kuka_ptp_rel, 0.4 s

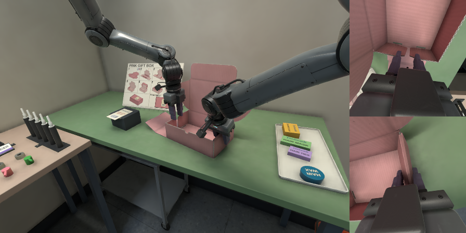R joints 7 33 -79 94 22 -59 77, 290 -133 41, 41 -5 -91, -24 -97 -6, 28. L joints 38 27 -84 87 -59 -45 30, 338 102 84, 6 -1 -100, -97 25 -6, 36. Torso joints 689. Base. Camera -307 -278 445, 77 47 -44, 49 -87 -7

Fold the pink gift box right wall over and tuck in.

R: PTP_REL {A1 3.23, A2 -1.52, A3 -7.66, A4 -2.43, A5 10.76, A6 -3.35, A7 -4.96}
R: GRIP(27.7)
L: PTP_REL {A1 -0.01, A2 -0.15, A3 0.00, A4 -0.10, A5 0.03, A6 -0.01, A7 0.00}
L: GRIP(39.7)
